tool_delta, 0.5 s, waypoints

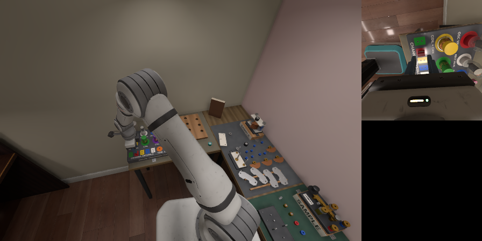R -264 721 456, 0 100 0, -18 0 98, 28. Base. Camera 1528, 0 73 69, 100 0 0

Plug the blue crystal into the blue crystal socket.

R437526474500500540504 B500500500
